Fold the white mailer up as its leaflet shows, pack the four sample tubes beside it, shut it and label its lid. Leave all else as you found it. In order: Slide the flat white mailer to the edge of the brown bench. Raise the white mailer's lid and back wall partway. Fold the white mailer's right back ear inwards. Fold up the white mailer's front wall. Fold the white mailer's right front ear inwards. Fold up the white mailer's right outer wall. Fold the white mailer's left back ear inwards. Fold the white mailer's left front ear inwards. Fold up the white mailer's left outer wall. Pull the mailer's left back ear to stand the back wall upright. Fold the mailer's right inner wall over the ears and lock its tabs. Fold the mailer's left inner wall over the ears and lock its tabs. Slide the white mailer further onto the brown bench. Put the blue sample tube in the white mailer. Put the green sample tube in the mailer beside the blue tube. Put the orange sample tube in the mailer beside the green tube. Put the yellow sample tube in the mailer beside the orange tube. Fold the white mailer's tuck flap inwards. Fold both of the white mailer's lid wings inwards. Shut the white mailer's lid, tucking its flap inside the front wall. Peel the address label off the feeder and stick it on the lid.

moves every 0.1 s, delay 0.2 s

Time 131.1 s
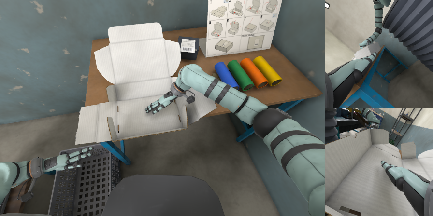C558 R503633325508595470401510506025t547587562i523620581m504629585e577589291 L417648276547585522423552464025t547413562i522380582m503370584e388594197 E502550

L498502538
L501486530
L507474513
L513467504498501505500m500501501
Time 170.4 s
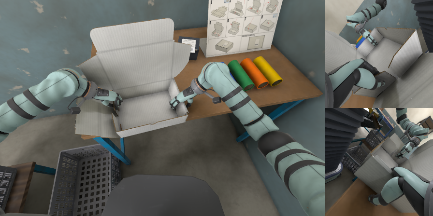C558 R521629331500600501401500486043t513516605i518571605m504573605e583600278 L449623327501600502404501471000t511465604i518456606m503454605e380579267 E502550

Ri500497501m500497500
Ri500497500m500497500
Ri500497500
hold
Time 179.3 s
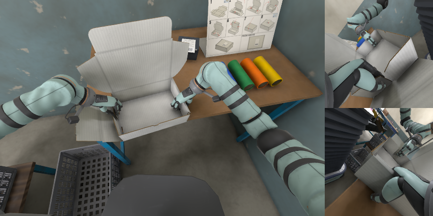C558 R520630330500600500402500478019t509522605i517551602m504557603e582599280 L451621316500600500407500464014t511474605i517448606m505445605e375576261 E502550

L504498486m499500499
Lm500503500
Li501500500m500502500
hold
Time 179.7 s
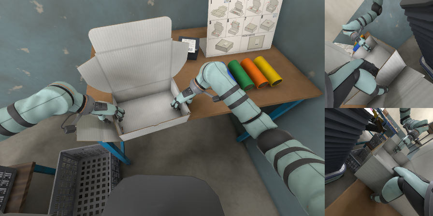C558 R520630330500600500402500478019t509522605i517550602m504557603e582599280 L452620310500600500405500468028t512481605i517440605m503439605e374575258 E502550

hold
hold
hold
hold
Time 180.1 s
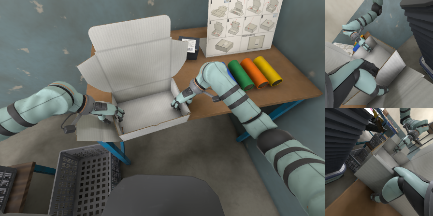C558 R520630330500600500403500478019t509522605i517550602m504557603e582599280 L452620310500600499405500468028t512481605i518440605m504440605e374575258 E502550

hold
R503507499t504508499i500509503m499499502
hold
R502506499499499500500t503507500m500498502
R501505499t501504500m500496501
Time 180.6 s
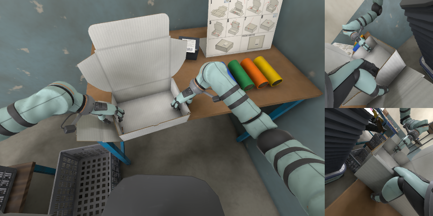C558 R520630330500600500402500478017t512527604i517556604m503556605e582599280 L452620310500600499405500468028t512481605i518440605m504440605e374575258 E502550

R501505499500499500500t500503500m500495500
R501503499500499501500t500504500i500501500m500495500
R501497499498497505500t500503500m500495500
R502491499496496511500t500503499i500499500m500499499e498502498
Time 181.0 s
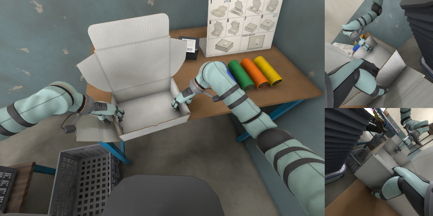C558 R520629330498600500403498476013t512531605i517559605m503552606e582599279 L452620310500600499405500468028t512481605i518440605m504440605e374575258 E502550

R502490499496498515500t501509496i500495499m500498498
R502492498496499516500t502516494i500492499m500497498
R502498498497500511500t502519493 Lt501500499
R502502499i500496499
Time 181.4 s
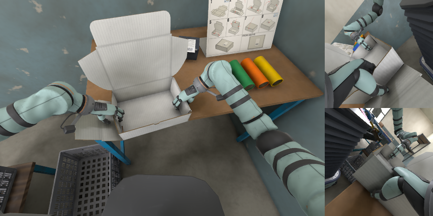C558 R520627329479598494406478473014t513526605i517554604m503552605e582601277 L452620310500600499405500468028t512481605i518440605m504440605e373574257 E502550

R501504500t501519493
R501505500500500502500t501518494
R501506499
R501507499
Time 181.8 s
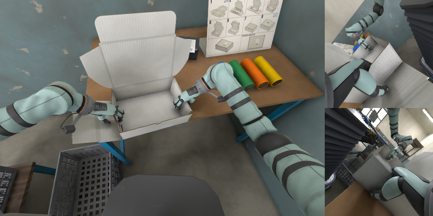C558 R520629330478597494406477474011t512528605i517552603m503551605e581602277 L452620310500600499405500468028t513481604i518440605m504440605e374575257 E502550

Rm500498499 Lt500501501
R501506499
hold
hold
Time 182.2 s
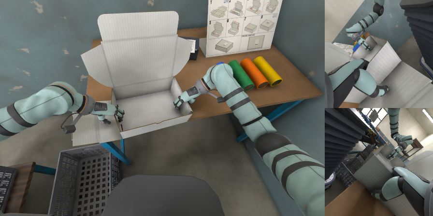C558 R520629330478597494406477474010t512528605i517552603m503550605e581602277 L452620310500600499405500468028t513481605i518440605m504440605e374575258 E502550

Rm501499500
hold
hold
hold
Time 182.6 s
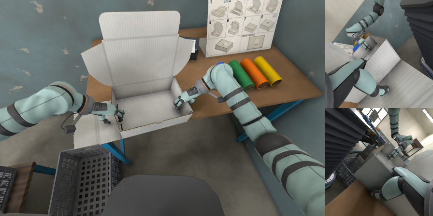C558 R520629330478597494406477473010t512529605i517552603m504551605e581602277 L452620310500600499405500468029t513481605i518440605m504440605e374575258 E502550

hold
hold
Lt499500500
hold
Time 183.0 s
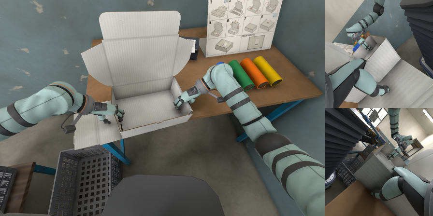C558 R520629330478597494406477473009t512529605i517552603m504551605e581602277 L452620310500600499405500468028t513481605i518440605m504440605e374575258 E502550

Rt502515494
hold
hold
hold
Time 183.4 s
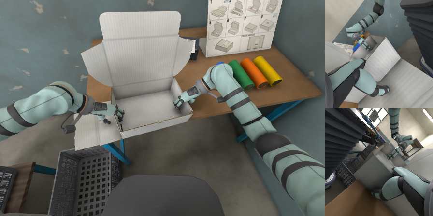C558 R520629330478597494406477473009t512529604i517552603m504551605e581602277 L452620310500600499405500468028t513481605i518440605m504440605e374575258 E502550

Rt503515495 Lt498500499
Lt499498499m500501500
R500504498499500500500 L502499499t499494500i500504500m500505500
R499504498500500497500 L503499498501499500500t500496500
R499503498501500495500t503516494 L504499497501498500500t500496500i500504500m500505500
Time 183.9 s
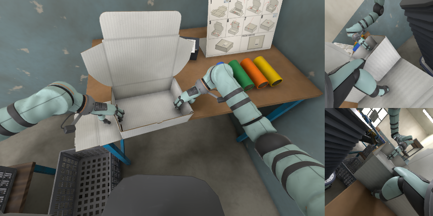C558 R520629330479598494406478473009t513530604i517552603m504551605e581602277 L452620310500600499405500468026t512480604i518441605m504441605e374575258 E502550

R498502498501500495500 L503498497t500496500i500504500m500505500
R498501498501500495500t502514495 L503498497500499500500i500504500m500505500
R498500498501500494500t502513495i500499500m500497499 L503499496500498500500t500497500i500504500m500505500
R499499498500500496500 L503499496t500496500i500504500m500505500
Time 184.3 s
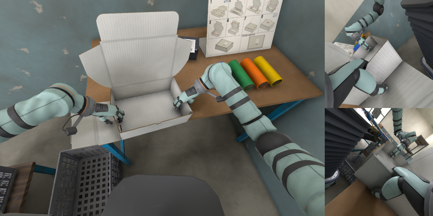C558 R520629330487599497405487473006t513533604i517552603m504551605e581601278 L453620309500600500406500466015t512475604i518446605m504448605e374575257 E502550

L503499496500499500500t500496500i500504500m500505500
R500500499500500500500 L503499496500498500500t500496500i500504500m500505500
L503499496t500496500i500504500m500505500
L503500498t500496500i500504500m500505500
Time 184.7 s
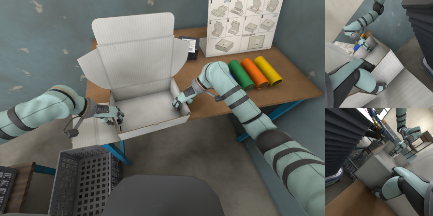C558 R520629329491600498404491473006t513533604i517551604m504551605e582600278 L454620307500600500407500464007t512471604i518450605m504453606e374575257 E502550

L502503500500501500500t500495500i500505500
Ri500499500 L501504502500502500500t501500500i500505500m500501499
L501504502500502500500t500498499m500502499
R502502499499500501500 L501503502501502500500t501493497i499502498m500504498
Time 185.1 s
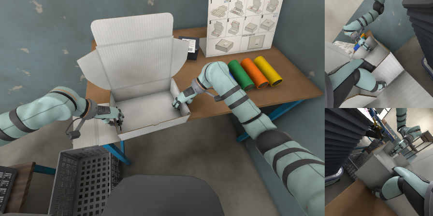C558 R519629329491600498404491473006t513532604i517551604m504551605e581600279 L455621307500600500407500464001t512469605i518455605m504456606e374577257 E502550

R502504499498500502500 Lt501487496i499504497m500505498
R502507499498500503500 Lt501485495i499506497m500506498
R503509499499500504500 Lm500506497
R503510500t501513496m500497499
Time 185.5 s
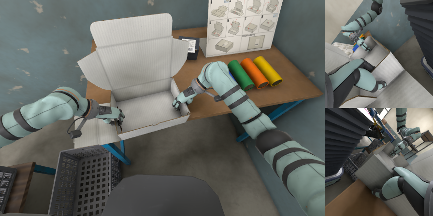C558 R520629330491600497404491472006t513532604i517551604m504550605e581600279 L455623308500600501406501466000t513468604i517456604m503457606e375578258 E502550

hold
hold
Rt499495500
R503510499498500503500
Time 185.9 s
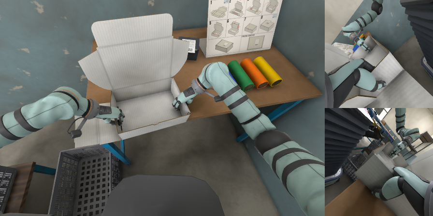C558 R520630330490599498404490473006t513531604i517550604m504549605e581600280 L455623309500600501406501466000t512468604i517457605m503457606e375578259 E502550

Rt500496499
R505509500t501496499
Rt500494500
Rt498492500
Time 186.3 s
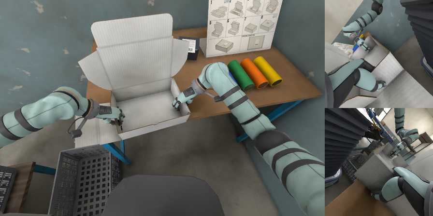C558 R519630330489599497405488473010t512526604i517550604m504548604e582601279 L455623309500600501406501466000t512468604i517457605m503457606e376578259 E502550

Rt498494500
hold
Rt499499500
hold
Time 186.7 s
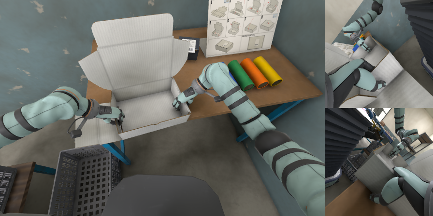C558 R520630330488599497405488473018t510519604i517550604m504548604e582601279 L455623309500600501406501466000t512468604i517457605m503457606e376578259 E502550

hold
R503506500 L501501500t502480491i499510495m502509495
R502503499499501503500 L500504500t503473487i499515492m502511494
R502501499 L499505500500501501500t503473486
R501499499499501503500 L499504499t503473486i499515492
R501499499499501504500 L500503499m503511494
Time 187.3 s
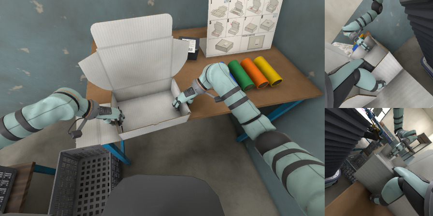C558 R519630329486599496405486474017t510519604i517550604m504547604e581601278 L454624308500600501406500467000t512467604i517457604m502458605e375578257 E502550

R501499498499500505500 L500501500500500500500
R501499498t500499501 L500500499
hold
R500499499 L501498499
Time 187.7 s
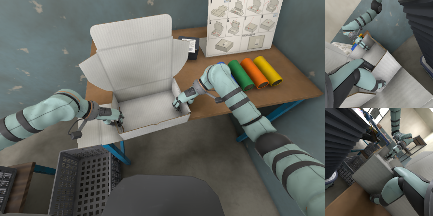C558 R519629329482598495405481474018t510518604i517550604m504547604e581602277 L454625308500600501406500467000t513467604i519457605m502459605e375578257 E502550

hold
R501499499 L500499499
R501498499500500502500 L500500498
R501498500499500504500 Lt501472486m503510494
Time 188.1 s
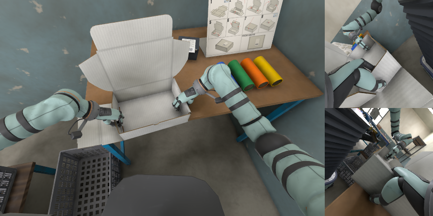C558 R519629329481598495405481474018t510518605i517550604m504547604e581602277 L454625308500600500406500467000t513467604i519457605m502459605e375578256 E502550

R501498500498500505500 L501501500499500500500
R502500499499500504500 L501502500
R502503499t501501499
R502505499500500501500
